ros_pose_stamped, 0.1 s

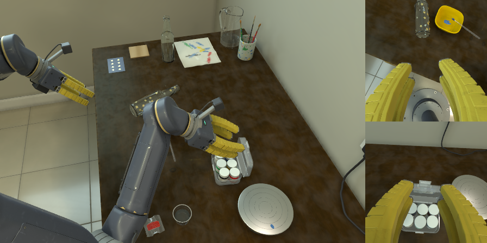R 629 -426 153, 61 -58 -54, -68 -73 1, 43. L 455 23 183, 53 -26 -81, -16 -97 20, 44. Camera 144 -645 832, 50 43 -76, 65 -76 0
right_pose: {position: {x: 0.6286, y: -0.4258, z: 0.1528}, orientation: {x: 0.817, y: -0.321, z: 0.444, w: 0.180}}
right_gripper: {position: 0.0434}
left_pose: {position: {x: 0.4551, y: 0.0234, z: 0.1832}, orientation: {x: 0.950, y: -0.049, z: 0.284, w: 0.120}}
left_gripper: {position: 0.0436}

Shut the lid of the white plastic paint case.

right_pose: {position: {x: 0.6476, y: -0.4436, z: 0.1668}, orientation: {x: 0.847, y: -0.335, z: 0.384, w: 0.153}}
right_gripper: {position: 0.0422}
left_pose: {position: {x: 0.4551, y: 0.0233, z: 0.1832}, orientation: {x: 0.950, y: -0.050, z: 0.284, w: 0.120}}
left_gripper: {position: 0.0424}
